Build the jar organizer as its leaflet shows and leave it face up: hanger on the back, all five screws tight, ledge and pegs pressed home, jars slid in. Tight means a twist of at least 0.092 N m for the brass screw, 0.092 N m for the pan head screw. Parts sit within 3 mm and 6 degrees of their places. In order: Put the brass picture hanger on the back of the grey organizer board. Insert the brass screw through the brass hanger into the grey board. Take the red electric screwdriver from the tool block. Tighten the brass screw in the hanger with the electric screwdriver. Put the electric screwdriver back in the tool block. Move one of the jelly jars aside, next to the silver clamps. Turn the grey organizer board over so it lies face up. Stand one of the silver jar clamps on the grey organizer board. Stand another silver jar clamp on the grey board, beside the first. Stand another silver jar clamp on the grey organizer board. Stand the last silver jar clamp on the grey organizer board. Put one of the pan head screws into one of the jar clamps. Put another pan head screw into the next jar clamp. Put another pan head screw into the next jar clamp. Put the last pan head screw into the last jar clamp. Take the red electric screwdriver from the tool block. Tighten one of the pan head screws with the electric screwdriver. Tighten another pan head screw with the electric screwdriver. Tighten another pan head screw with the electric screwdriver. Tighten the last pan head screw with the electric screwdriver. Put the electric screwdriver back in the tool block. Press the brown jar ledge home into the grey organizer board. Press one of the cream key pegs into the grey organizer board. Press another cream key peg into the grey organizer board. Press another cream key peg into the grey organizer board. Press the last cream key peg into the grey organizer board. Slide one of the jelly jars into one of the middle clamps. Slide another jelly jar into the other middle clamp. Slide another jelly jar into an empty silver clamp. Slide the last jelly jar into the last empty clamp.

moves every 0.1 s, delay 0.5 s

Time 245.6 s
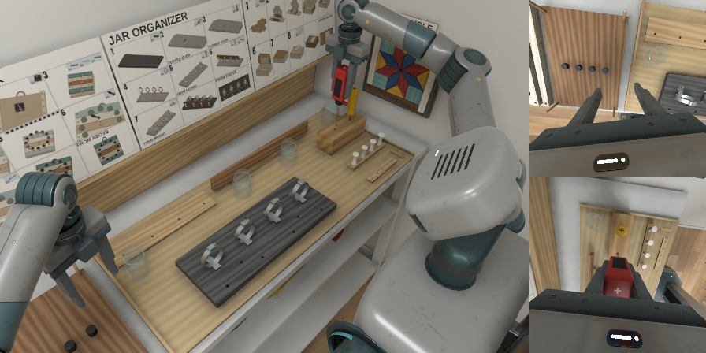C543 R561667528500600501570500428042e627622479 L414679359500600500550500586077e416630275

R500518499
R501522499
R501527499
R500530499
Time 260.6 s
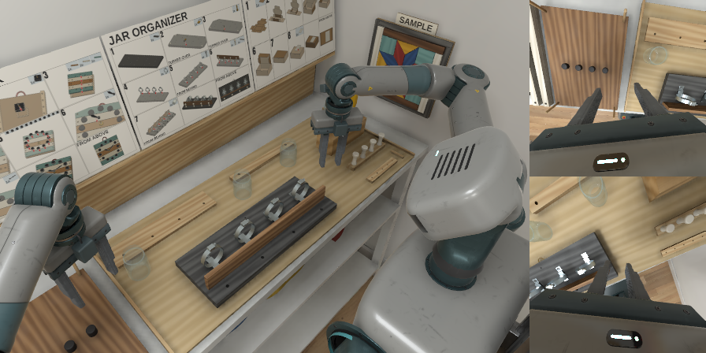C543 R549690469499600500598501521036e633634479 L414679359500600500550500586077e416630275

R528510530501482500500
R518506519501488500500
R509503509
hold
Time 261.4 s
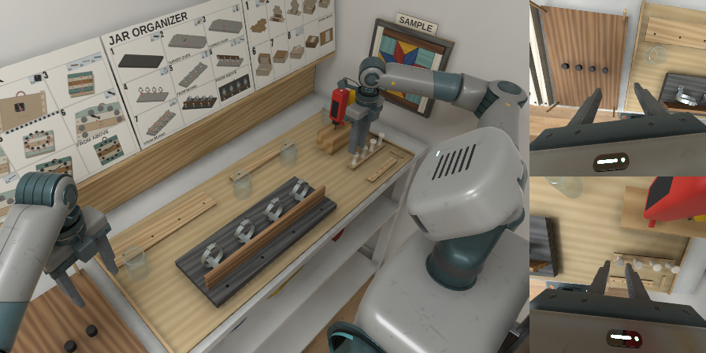C543 R574700498499600499572501569036e655641472 L414679359500600500550500586077e416630276

R500498498
R499498498
hold
hold
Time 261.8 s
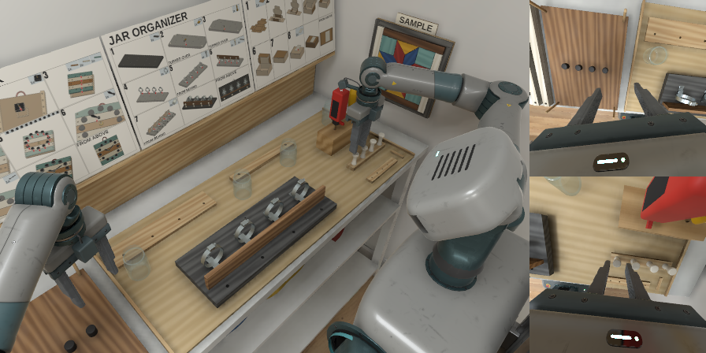C543 R575701499500600500571501570036e655641472 L414679359500600500550500586077e416630276

hold
R500508499
R501517498
R501522498
R501520498e499503500
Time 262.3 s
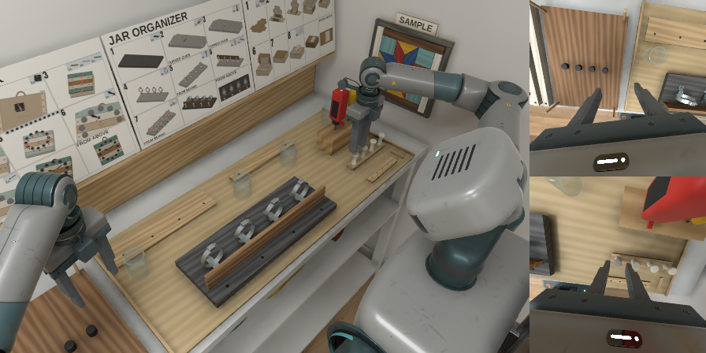C543 R574700499500600500571500570036e655641472 L414679359500600500550500586077e416630276

R500513499e498501501
Re498500501
hold
hold
R501499499500500500464
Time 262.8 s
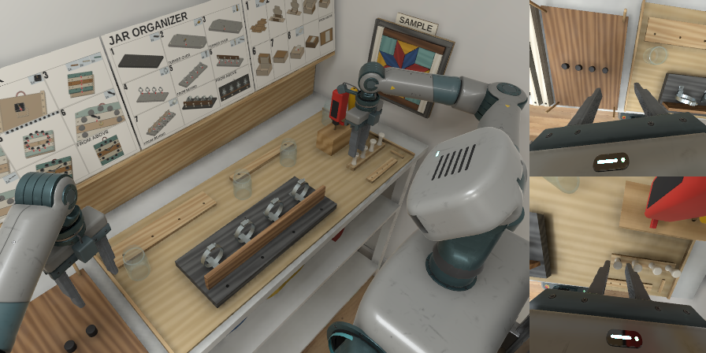C543 R574705499500600500571500570036e655642472 L414679359500600500550500586077e416630276

hold
hold
R500499499
hold
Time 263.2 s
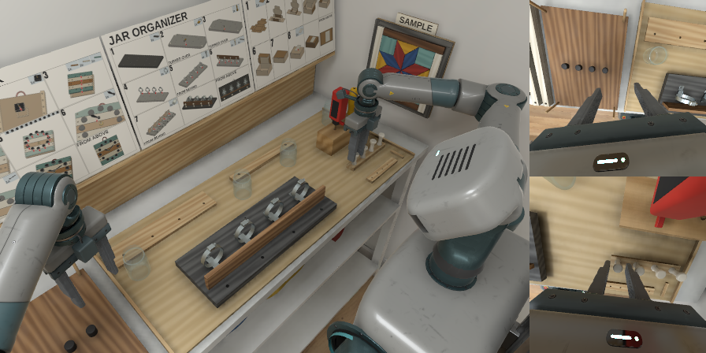C543 R574709499500600500571500570036e655642472 L414679359500600500550500586077e416630276

hold
R500492499
R500483498
R497473495
R493468490
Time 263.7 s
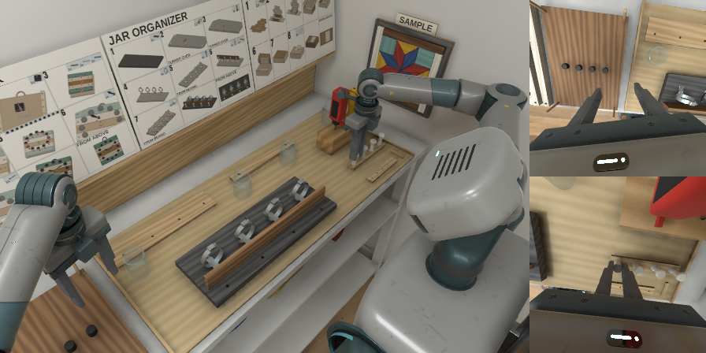C543 R574709499500600500571500570020e655642472 L414679359500600500550500586077e416630276

R481471476
R470477463e478489510
R462483454
R460484452
R460485451
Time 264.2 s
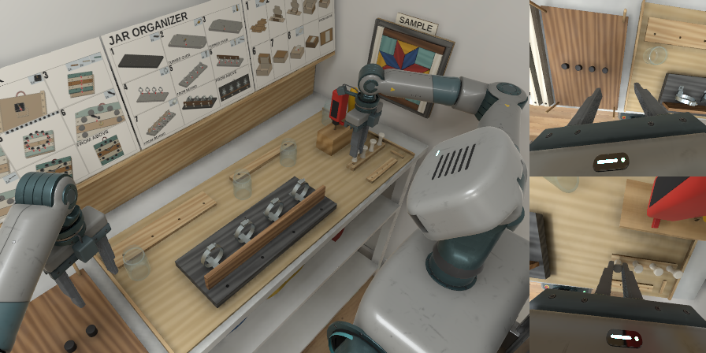C543 R574704498500600500571500570019e655641472 L414679359500600500550500586077e416630276

R461485451
R460485450
R460485451e450484511
R460486451
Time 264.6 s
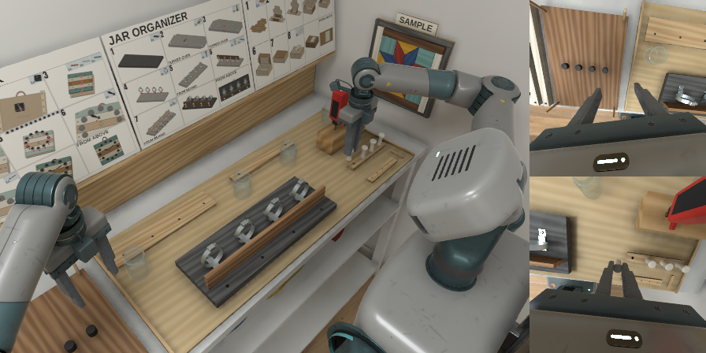C543 R565696487500600501571500570019e649638475 L414679359500600500550500586077e416631276

R460486451
R460488450
R460489450
R460490451e438484498
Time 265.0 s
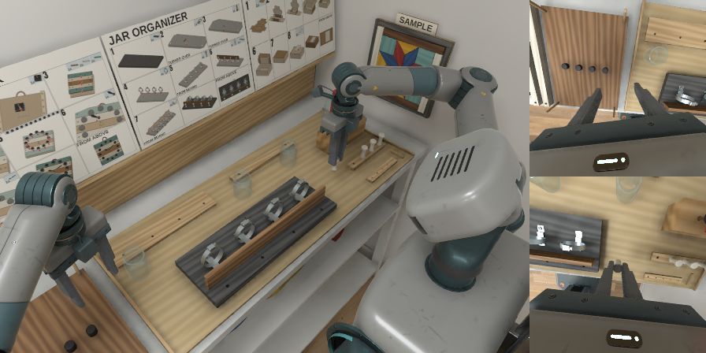C543 R550690470500600501571500570019e634634479 L414679359500600500550500586077e416631276

R460491451e438484495
R460493450e436485491
R460495450e437488488
R460496450
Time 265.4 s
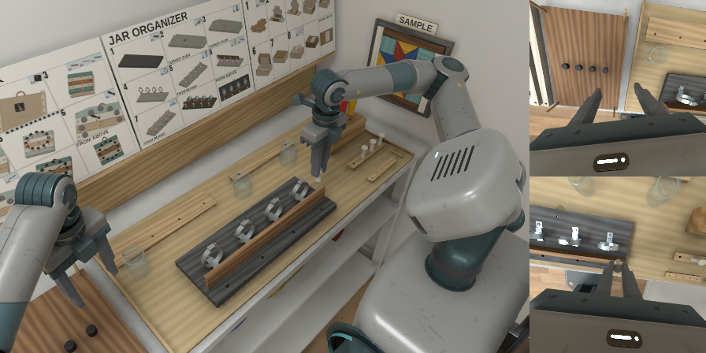C543 R536685452500600500571499570019e614628482 L414679359500600500550500586077e416631276

R460497451
R460498451
R460499451e440493474
R460500450e442494471
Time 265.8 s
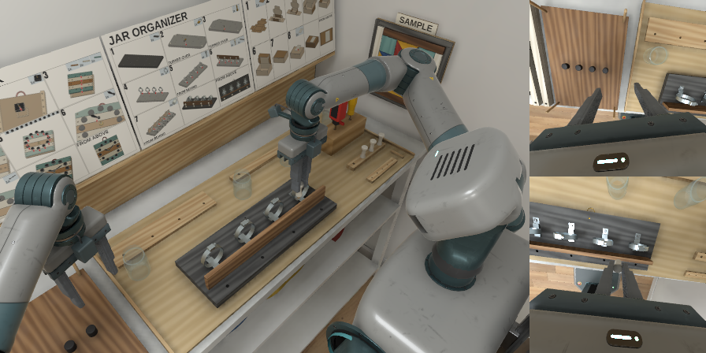C543 R521682434501600500571499570019e591622480 L414679359500600500550500586077e416630276

R460502451e444496468
R461509452e446502467
R462516454
R466525457
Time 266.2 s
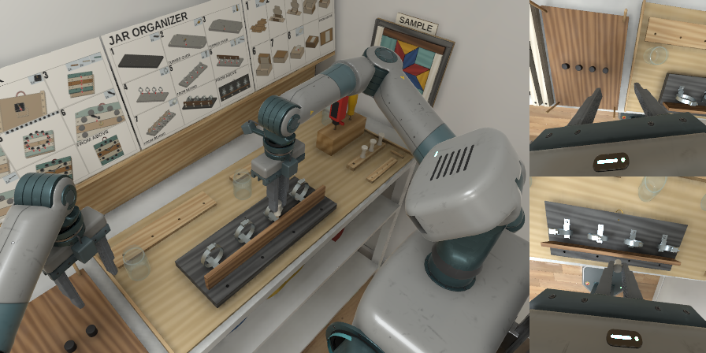C543 R506681416501600500571499570019e568619473 L414679358500600500550500586077e416630276

R469531462
R476530470
R483524479
R492513489
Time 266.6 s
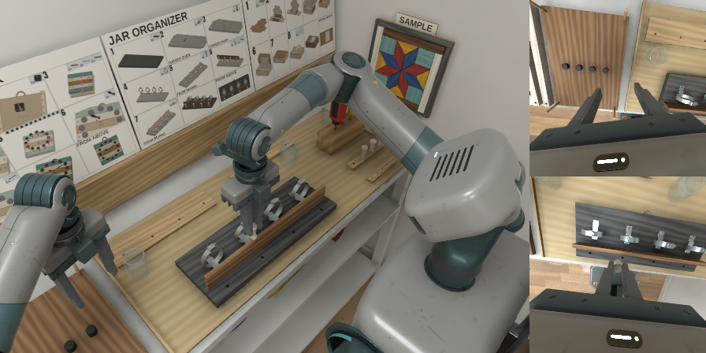C543 R491683398501600500571499570019e547616461 L414679358500600500550500586077e416630276

hold
hold
hold
R501500500
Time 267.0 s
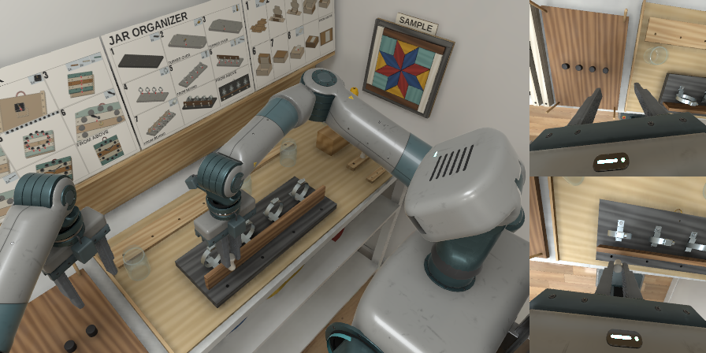C543 R480693383501600500571499570019e532622450 L414679358500600500550500586077e416630276

hold
hold
R502499501
hold
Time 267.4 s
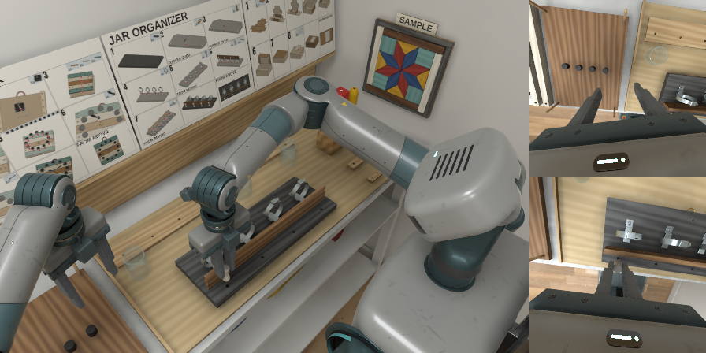C543 R477696380500600500571500570019e529624447 L414679359500600500550500586077e416630276

hold
R502500500
hold
hold
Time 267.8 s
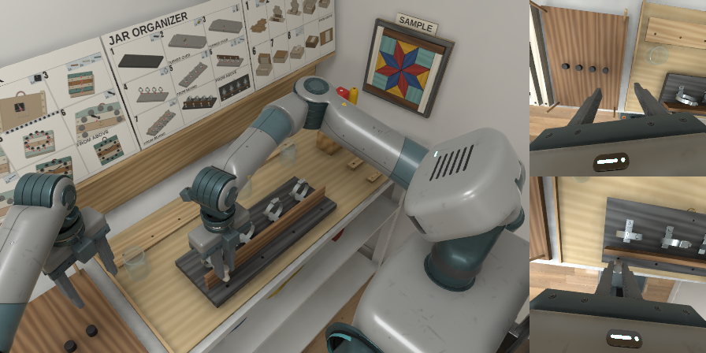C543 R477697380500600500571500570019e529625447 L414679358500600500550500586077e416630276

hold
R502500500
R501502500
R501504500
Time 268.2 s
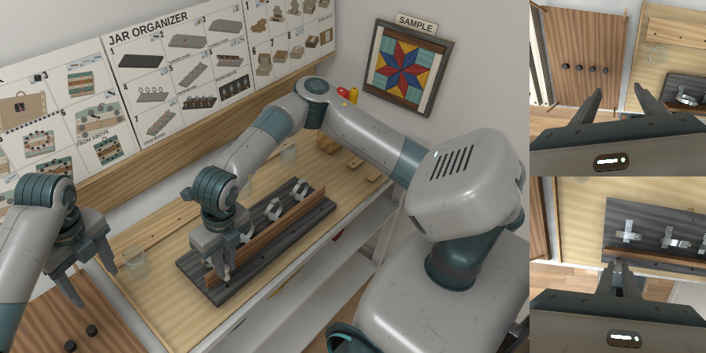C543 R477697380500600500571500570019e529625448 L414679358500600500550500586077e416630276

R501506500500500501500
R502506500
R502506500499500501500
R502506501499500501500
R501506501
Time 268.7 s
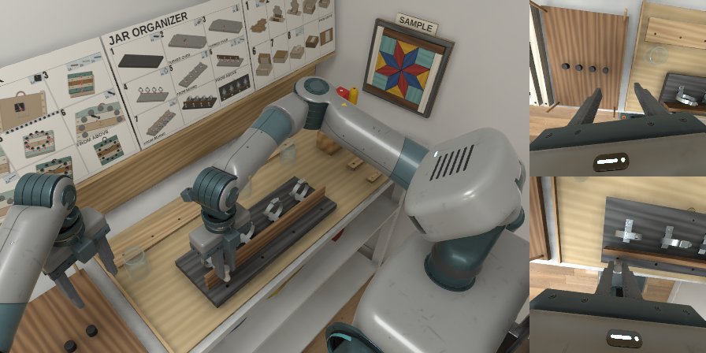C543 R477698380500600500571500570019e529625448 L414679358500600500550500586077e416630276

R501506500
R501506500
R501506500
R502506500
